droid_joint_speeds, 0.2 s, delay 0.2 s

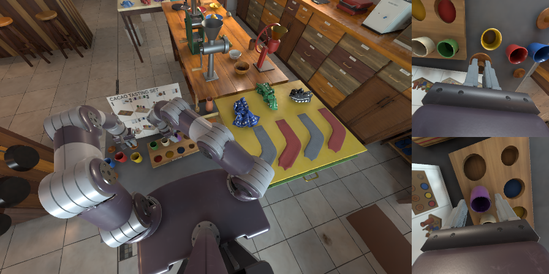R joints -34 69 5 66 -17 50 -44, 486 42 73, 1 -26 -97, -100 0 -1, 64. L joints 12 25 53 66 -1 36 -13, 471 281 128, 0 1 -100, 2 100 1, 15. Torso joints 826. Base. Camera 7 -18 844, 47 -15 -87, -30 -96 0

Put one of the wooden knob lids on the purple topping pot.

[0.01, 0.03, 0.03, 0.00, -0.02, -0.08, 0.03, 0.35, 0.00, 0.00, 0.00, 0.00, 0.00, 0.00, 0.00, 0.87, 0.000, 0.000, 0.000, 0.00]
